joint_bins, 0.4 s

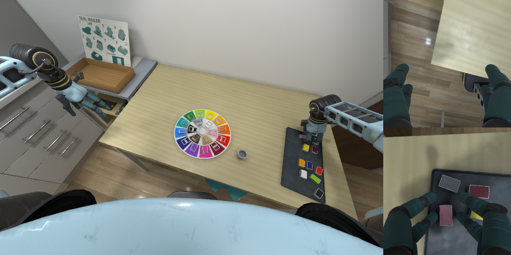R joints 72 64 -99 65 -111 74 27, 455 -585 35, -13 -40 -91, -96 29 0, 29, tips 19 -23 131, 19 23 131, -19 23 131, -19 -23 131. L joints 107 81 -108 98 -88 88 -73, 439 443 195, 0 0 -100, 0 -100 0, 112, tips 19 66 131, 19 -66 131, -19 -66 131, -19 66 131. Torso joints 680. Base. Camera 122 3 613, 52 3 -85, 5 -100 0

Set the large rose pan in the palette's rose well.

126 126 128 124 128 125 124 66 128 128 128 128 128 128 128 128 128 128 128 128 128 128 128 128 128 128 128 255 128 128 128 128 128 128 128 128 128 128 128 128 128 128 128 128
